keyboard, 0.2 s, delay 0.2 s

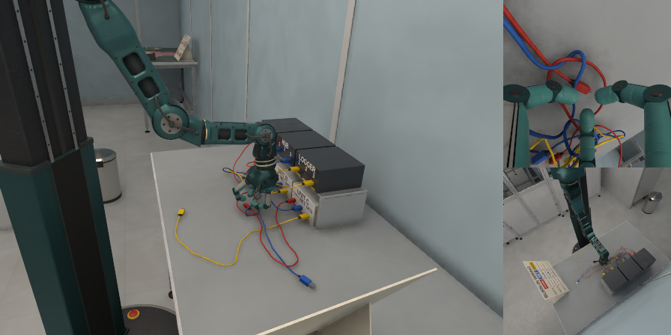R 7 567 957, -36 89 28, -69 -46 56, 23, tips 0 -20 136, 17 10 136, -17 10 136. Base. Camera 596, 1 42 91, 100 -3 0

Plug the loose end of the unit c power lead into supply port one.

> d1 f6 s1 k5 l6
